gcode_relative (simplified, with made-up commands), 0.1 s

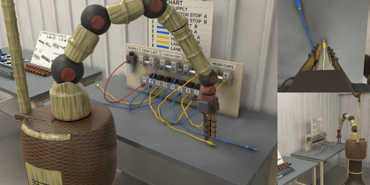R 380 -510 51, -4 -8 -100, -93 36 1, 25. Base. Camera -930 -726 805, 85 37 -38, 39 -92 -2

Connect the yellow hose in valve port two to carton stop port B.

G91 G1 X-0.2 Y-0.1 Z-7.6
